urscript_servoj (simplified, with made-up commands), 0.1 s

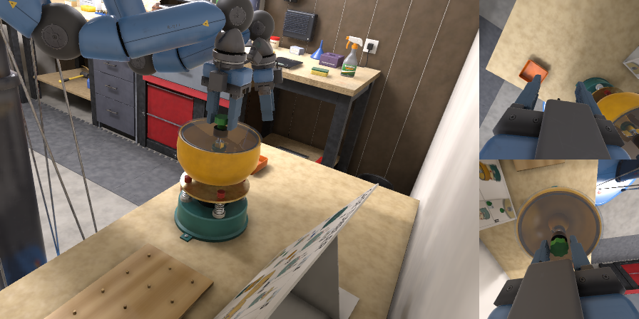R joints -42 43 65 0 -108 130, 518 176 269, 0 0 -100, -100 -4 0, 42. L joints 24 15 104 0 -104 0, 523 407 233, 24 10 -97, 39 -92 1, 70. Torso joints 845. Camera 904 -464 572, -40 79 -47, 85 51 12
right: servoj([-0.7289, 0.7492, 1.1400, 0.0015, -1.8903, 2.2646])
right: rq_move(141)
left: servoj([0.4112, 0.2583, 1.8165, 0.0075, -1.8122, -0.0037])
left: rq_move(65)
set_torso([0.845])

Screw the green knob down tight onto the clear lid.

right: servoj([-0.7288, 0.7479, 1.1401, 0.0008, -1.8903, 1.7837])
